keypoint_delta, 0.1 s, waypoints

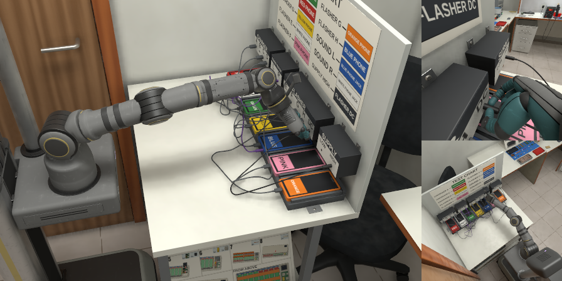R 271 837 1013, 57 75 33, 20 26 -94, 0, tips 13 29 90, 15 47 93, 6 37 53. Base. Camera 1760, -1 65 76, 100 1 0

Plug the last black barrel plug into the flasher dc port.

R495501499498498505500500497t500497500i500502500m500500500 B500501500
